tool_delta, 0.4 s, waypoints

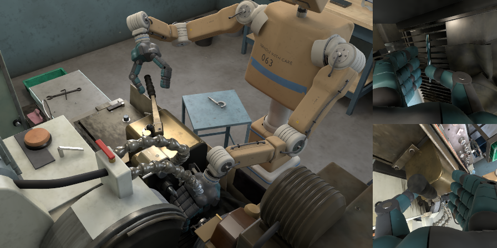R -118 861 1210, 24 75 -62, 96 -28 4, 74, tips 0 -52 180, 43 49 184, 14 49 184, -14 49 184, -43 49 184. L 40 1126 763, -35 91 -20, 80 41 44, 13, tips 0 -9 167, 43 -48 184, 14 -48 184, -14 -48 184, -43 -48 184. Camera 1152, 1 66 75, 100 -2 0

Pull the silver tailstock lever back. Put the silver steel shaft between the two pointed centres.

R500500500500500500501t500499500i500500500m500500500r500500500l500500500 L499510520500500500500t500499500i500500500m500500500r500500500l500500500
